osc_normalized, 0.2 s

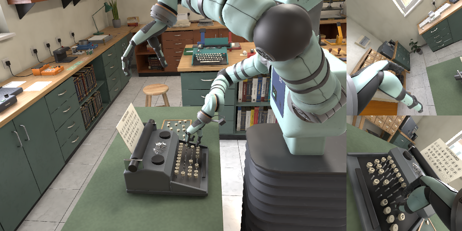R 382 -79 97, 4 4 -100, 90 43 6, 11, tips 13 23 105, 13 56 105, 6 37 62. L 468 240 545, 0 0 -100, -87 -50 0, 81, tips 13 10 103, 18 -89 104, 3 -90 105. Base. Camera 306 888 746, 14 -88 -46, -99 -12 -7

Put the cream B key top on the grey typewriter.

[0.019, -0.322, 0.006, -0.001, 0.022, -0.248, 0.72, 0.000, 0.000, 0.000, 0.000, 0.000, 0.000, 0.000, 0.000, 0.000, 0.000, -0.002, 0.000, 0.000, 0.000, 0.000, -1.00, 0.000, 0.000, 0.000, 0.000, 0.000, 0.000, 0.000, 0.000, 0.000, 0.000, 0.000, 0.000]
